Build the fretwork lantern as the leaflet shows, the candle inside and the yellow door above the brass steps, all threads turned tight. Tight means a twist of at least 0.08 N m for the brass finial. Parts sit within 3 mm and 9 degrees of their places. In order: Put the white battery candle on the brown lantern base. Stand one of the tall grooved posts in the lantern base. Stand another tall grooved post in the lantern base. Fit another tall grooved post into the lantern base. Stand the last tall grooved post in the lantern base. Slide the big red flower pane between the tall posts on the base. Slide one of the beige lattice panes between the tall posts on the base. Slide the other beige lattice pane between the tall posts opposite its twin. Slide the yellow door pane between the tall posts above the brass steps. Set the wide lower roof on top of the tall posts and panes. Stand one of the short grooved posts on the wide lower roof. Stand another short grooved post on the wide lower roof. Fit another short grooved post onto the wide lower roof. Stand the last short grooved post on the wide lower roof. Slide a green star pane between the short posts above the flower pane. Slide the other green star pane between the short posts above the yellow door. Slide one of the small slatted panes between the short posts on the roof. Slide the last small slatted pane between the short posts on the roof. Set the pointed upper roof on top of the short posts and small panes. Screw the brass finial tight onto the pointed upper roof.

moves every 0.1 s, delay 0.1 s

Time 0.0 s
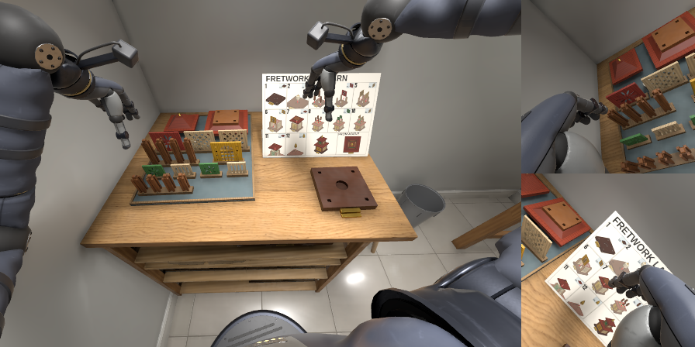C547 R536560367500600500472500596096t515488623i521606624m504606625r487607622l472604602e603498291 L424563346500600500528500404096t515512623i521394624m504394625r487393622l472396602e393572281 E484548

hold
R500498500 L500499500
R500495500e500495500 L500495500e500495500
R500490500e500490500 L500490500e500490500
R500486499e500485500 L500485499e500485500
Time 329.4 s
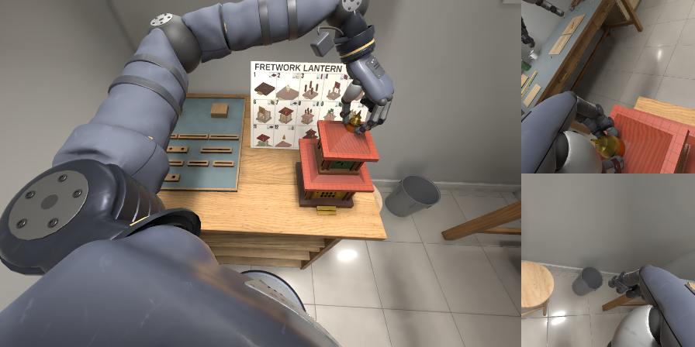C555 R628557290500600500557500582096t515488623i521606624m504606625r487607622l472604602e611496190 L554575338500600500423500563020t514472624i524437625m506436625r490457556l478458551e460541352 E535556

Lt500502500i500497500m500497500
L500501500t500503500i500496500m500496500
Lt500504500i500495500m500495500
Lt500504500i500495500m500495500r500502503l500501501
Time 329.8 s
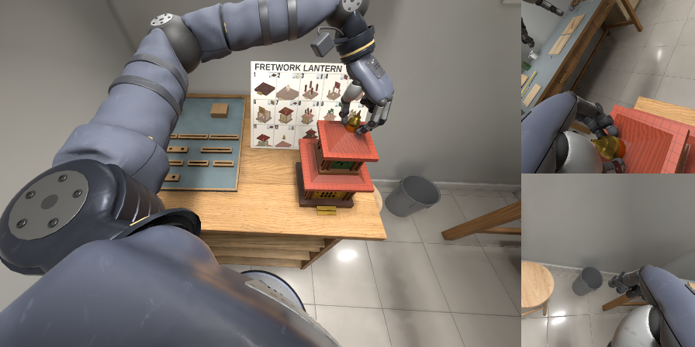C555 R628557290500600500557500582096t515488623i521606624m504606625r487607622l472604602e611496190 L554575338500600500423500563027t514475625i524433625m506433626r490457556l478458551e460541352 E535556

Lt501502500r500502507l501502505
Lr500502506l500502504
Lm501500500r500500502l501501505
Lr500500502l501501504
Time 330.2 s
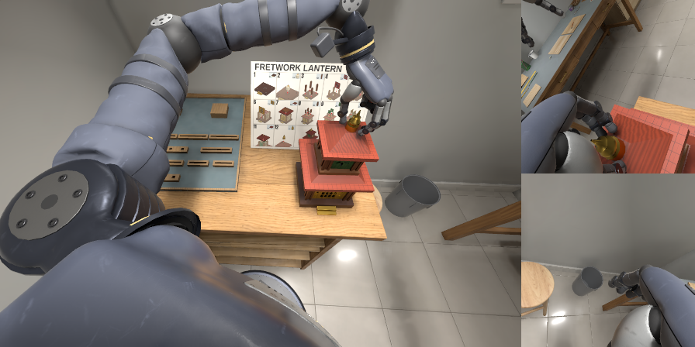C555 R628557290500600500557500582096t515488623i521606624m504606625r487607622l472604602e611496190 L554575338500600500423500563034t515478625i524429625m506429626r490460562l478460555e460541352 E535556

Lr500500502l501501504
Ll500500502
L500499500r500500502
L500499500500496500500r500500502
L500499500500478500500
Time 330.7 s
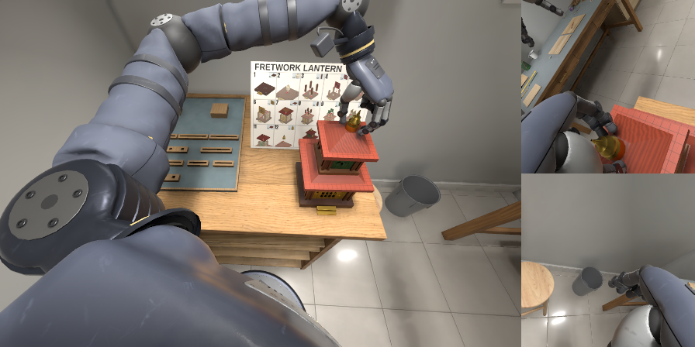C555 R628557290500600500557500582096t515488623i521606624m504606625r487607622l472604602e611496190 L554575338500600500423500563034t515478625i524429625m507429626r490460565l479461559e460541352 E535556

L499500500500460500500e475483498
L499499500500454500500
L499499499500455499500e485474495
L500499499500456499500
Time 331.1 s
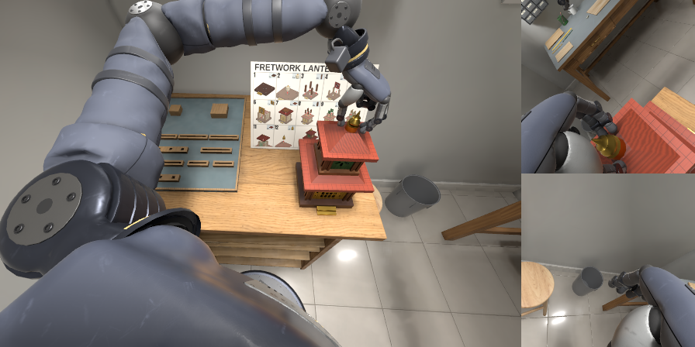C555 R628557290500600500557500582096t515488623i521606624m504606625r487607622l472604602e611496190 L554575338499600500402499521034t515478625i524429625m507429626r490460566l479461559e452535351 E535556

L501499499500456500500e504473494
L501500500500455500500e516471492
L501500500500451500500
L500499500500448500500
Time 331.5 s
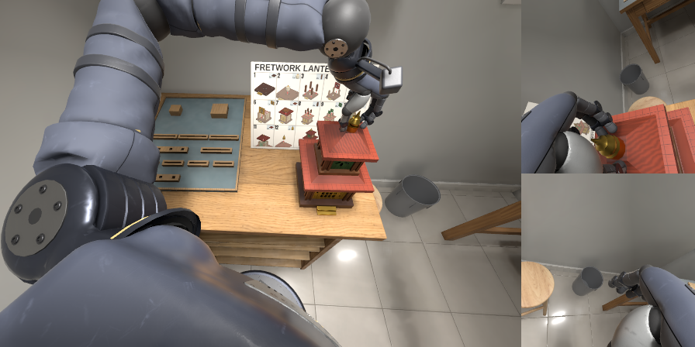C555 R628558290500600500557500582096t515488623i521606624m504606625r487607622l472604602e611496190 L553575338499600500410499457034t515478625i524429625m507429626r490460566l479461559e453523349 E535556

L500499500500447500500e542478489
L501500500500447500500
L501500500500447500500
L501500500500447500500e547491483
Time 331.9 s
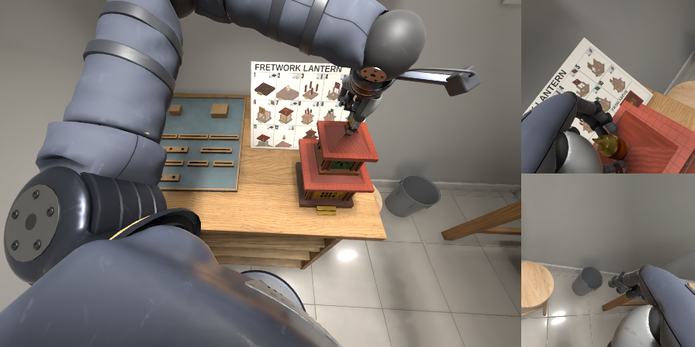C555 R628557290500600500557500582096t515488623i521606624m504606625r487607622l472604602e611496190 L553575338500600499465500406034t515478625i524429625m507429626r490460566l479461559e470515345 E535556

L500500499500447501500e545486477
L499500499500447501500e542488476
L500500499500447500500e537490476
L500500499500454500500e530492479
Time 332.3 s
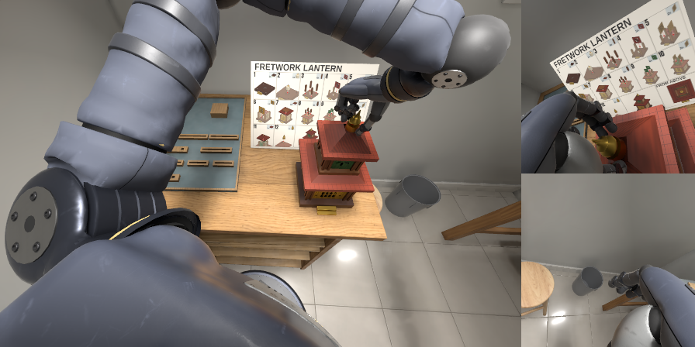C555 R628557290500600500557500582096t515488623i521606624m504606625r487607622l472604602e611496190 L553575338500600500541500409034t515478625i524429625m507429626r490460566l479461559e488510336 E535556

L500500500500474500500
L500500500499492500500
L499500500499499500500
Lt500494500i500505500m500506500
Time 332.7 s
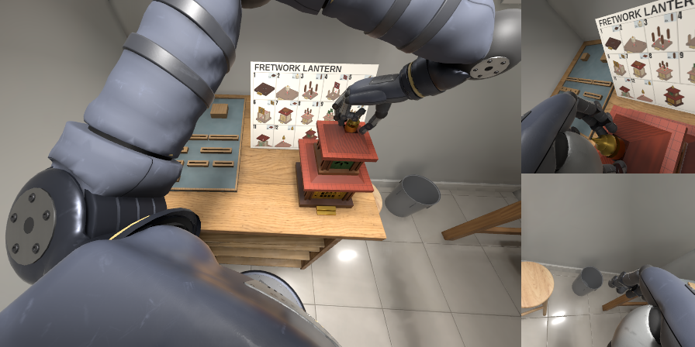C555 R628558290500600500557500582096t515488623i521606624m504606625r487607622l472604602e611496190 L553575338500600500576500435034t515478625i524429625m507429626r490460566l479461559e496508331 E535556

hold
Lt500495500i500505500m500506500
L500500500t500495500i500505500m500505500
Lt500499500i500503500m500502500
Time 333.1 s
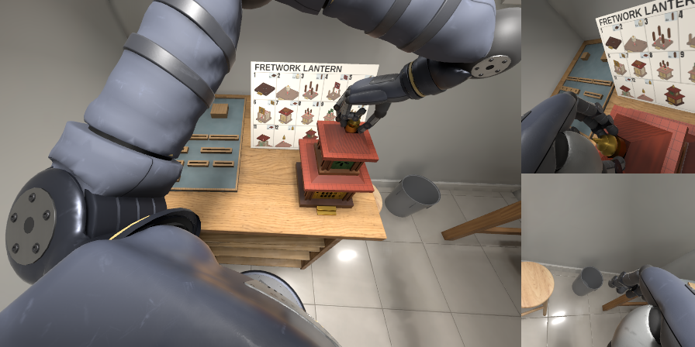C555 R628557290500600500557500582096t515488623i521606624m504606625r487607622l472604602e611496190 L554575338500600500576500435024t515473625i524434626m507434626r490460566l479461559e496508331 E535556

Lt500493498i499503499m499504498r500500499l500500499
Lt501486496i499505498m499507497r500500497l500500497
Lt501485496i499505498l501500497
Lt501485496i499507498m500508497r500500497
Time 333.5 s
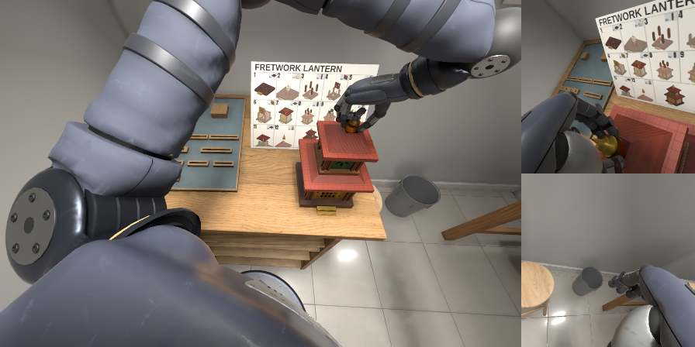C555 R628557290500600500557500582096t515488623i521606624m504606625r487607622l472604602e611496190 L554575338500600500576499435021t515472624i523435625m506436626r490460565l478461558e496508331 E535556

L499501500r500500497l501499498
L499501500500506500500l501499498
L500501500500526500500r500500497l500500498e486492503
L500501500500544500500l500500498
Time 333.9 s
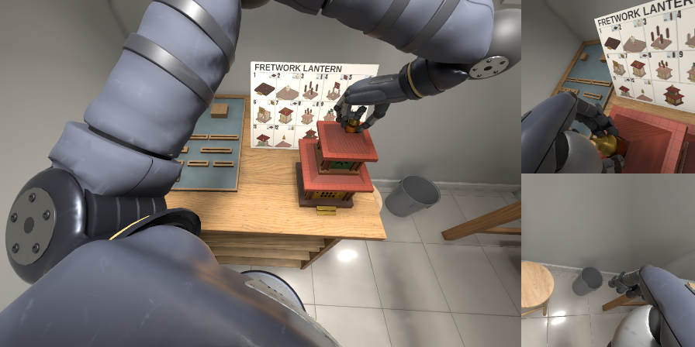C555 R628557290500600500557500582096t515488623i521606624m504606625r487607622l472604602e611496190 L553575338500600500573500432020t515471624i523436625m506436625r490460561l479460555e496508331 E535556

L499501500500551500500t501484495i499507498m500508497r500499497l500500498
L500501501500552500500t501482495i499508498m500509497l500499498e461496515
L500501501500553500500t501480493i499509497m500510496r500499498
L500501500500553500500l500499499
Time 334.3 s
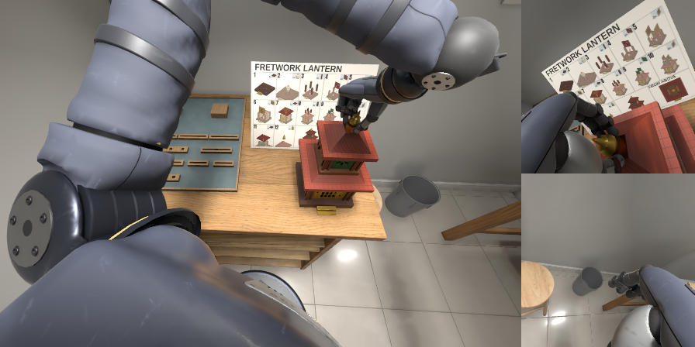C555 R628557290500600500557500582096t515488623i521606624m504606625r487607622l472604602e611496190 L554575338500600500512500401020t515471624i523436625m506436625r490459558l479460552e483505336 E535556

L500501500500552500500r499499499l500499499e453512517
L500501500500552500500
L500501500499551500500
L500501500499549500500r500499499e464523512
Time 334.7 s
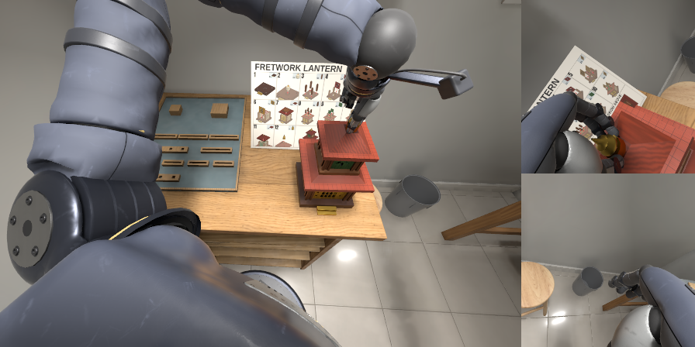C555 R628557290500600500557500582096t515488623i521606624m504606625r487607622l472604602e611496190 L554575338500600500439500421019t515471624i524436625m506436625r490458557l478458551e463510343 E535556

L500501500500546500500
L500501500500544500500
L501501500500543500500
L501501500500542500500e501540512
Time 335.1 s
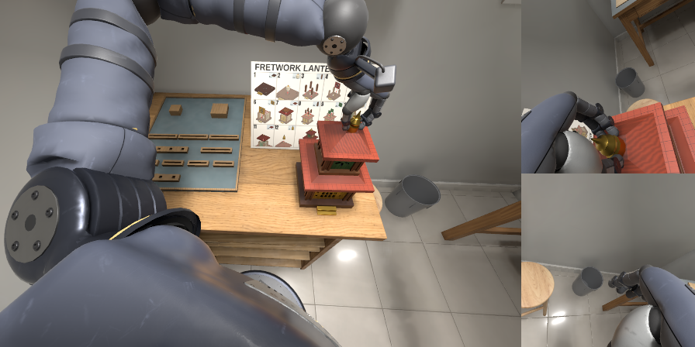C555 R628557290500600500557500582096t515488623i521606624m504606625r487607622l472604602e611496190 L553575338499600500402499478019t515471624i524436625m506436625r490457556l478458551e451520347 E535556

L501501500500543500500e511552513
L500501500500547501500
L500501500500547501500
L500501499499530500500t495480494i499511498
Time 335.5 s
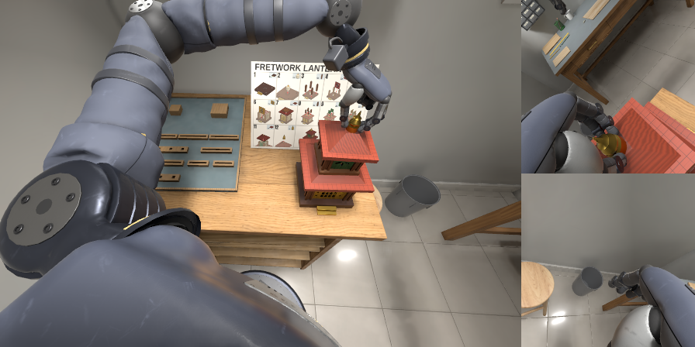C555 R628557290500600500557500582096t515488623i521606624m504606625r487607622l472604602e611496190 L554575338500600501409499541019t520471624i524435625m506437625r490457556l478458551e455537352 E535556

Lt495486496i499508498m500505498
Lt499496499i500503499m500501500
Lt500501500i500500499m500498501
Lt500502500i500498500m500496501
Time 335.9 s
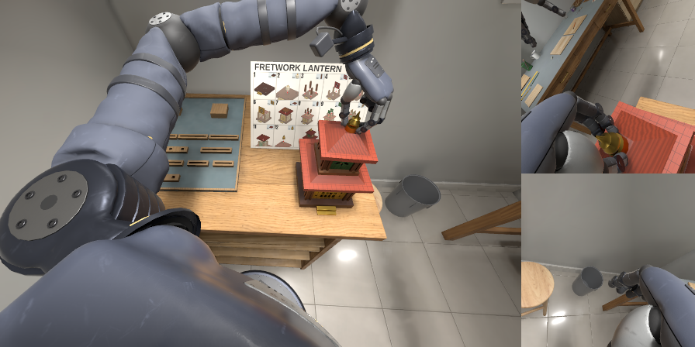C555 R628557290500600500557500582096t515488623i521606624m504606625r487607622l472604602e611496190 L554575338501600500422501563020t521471624i524434625m506439625r490457556l478458551e459540352 E535556

Lt500503500i500497500m500495500
Lt500504500i500496500m500494500r500500501
L500500499500501500500t497507500i500495500m500492500r500503503l500500503
Lt496505500r500502506l500501503
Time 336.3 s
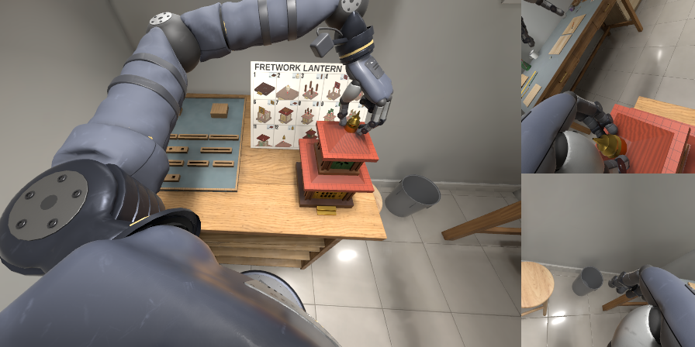C555 R628557290500600500557500582096t515488623i521606624m504606625r487607622l472604602e611496190 L554575338500600500423500563028t521475624i524430625m506433625r490457556l478458551e459540352 E535556

Lt496503500r500501504l501502506
Lt497501500r500500503l500501503
Lt498500500m500499500r500500502l500500503
Lr500500502l500500502
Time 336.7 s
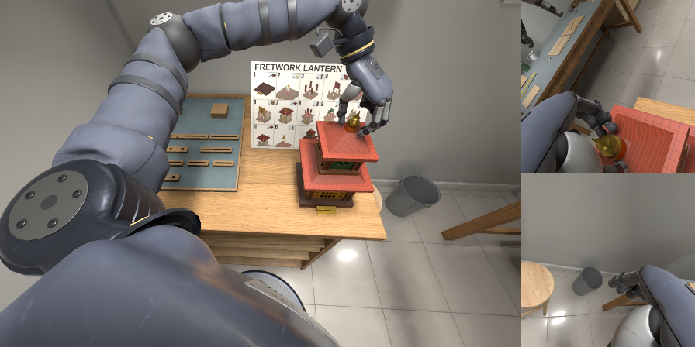C555 R628557290500600500557500582096t515488623i521606624m504606625r487607622l472604602e611496190 L554575338500600500423500564038t516480624i524427625m506427625r490460562l478460556e460540352 E535556

Lr500500502
Lr500500502
Lr500500502l500501501
L500497500t500503500i500497500m500497500r500500502
L500488500
L500479500l501500501
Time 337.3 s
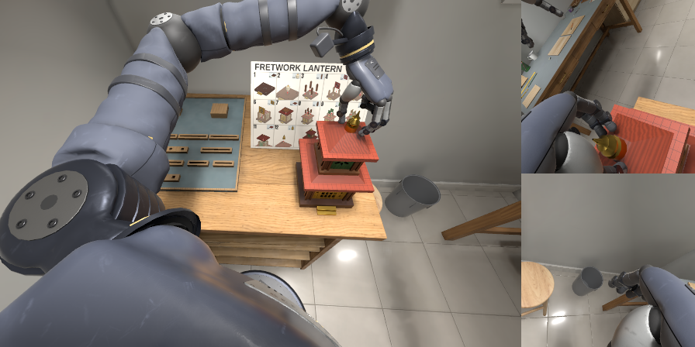C555 R628557290500600500557500582096t515488623i521606624m504606625r487607622l472604602e611496190 L554575338500600500423500564039t515480624i524426625m506426625r490460566l478461559e460540352 E535556

L500472500
L498469498
L494468492
L490467485
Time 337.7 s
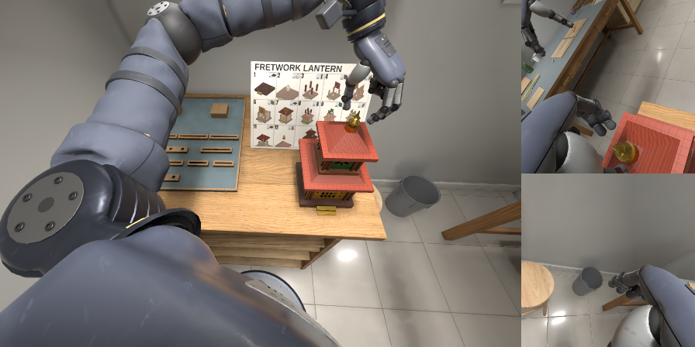C555 R628557290500600500557500582096t515488623i521606624m504606625r487607622l472604602e611496190 L553564338500600500423500564044t515483624i524424625m506424625r490460566l479461560e461536352 E535556

L485466479e491482497
L482468476e488481496
L484474479
L489483485
